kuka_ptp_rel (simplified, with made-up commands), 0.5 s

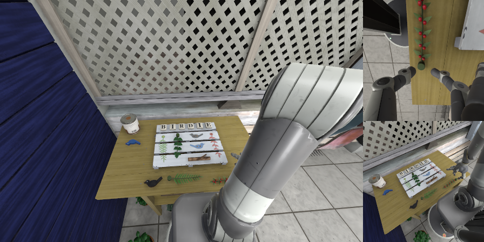R joints 18 14 -31 143 9 30 -70, 277 -235 78, 0 1 -100, 100 -2 0, 37, tips 0 -31 176, 30 125 157, 0 29 178, -30 124 157. Torso joints 901. Base. Camera 20 151 810, 70 -4 -71, -6 -100 0

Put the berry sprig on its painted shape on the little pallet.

PTP_REL {A1 3.94, A2 1.94, A3 1.69, A4 -0.01, A5 3.98, A6 -2.09, A7 -4.53}
GRIP(36.9)
